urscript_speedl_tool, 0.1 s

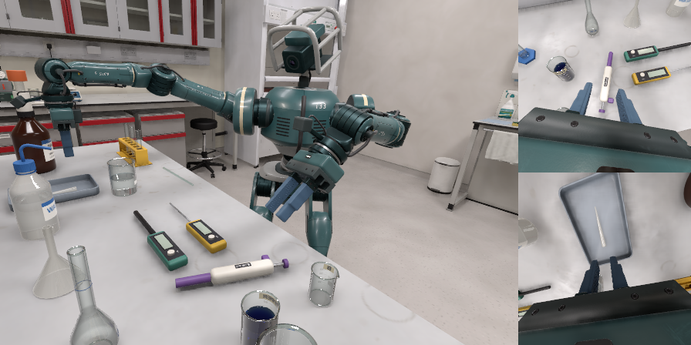R -514 248 756, 0 100 0, -59 0 81, 21. L 47 241 457, -63 70 -34, -30 19 93, 44. Camera 372, 2 35 94, 100 -5 0

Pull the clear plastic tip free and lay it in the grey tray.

speedl(in_tool([-0.005, -0.003, -0.017, -0.05, -0.02, -0.01]), a=5) # right
rq_move(207) # right
speedl(in_tool([0.008, -0.008, -0.019, 0.00, 0.00, 0.00]), a=5) # left
rq_move(152) # left
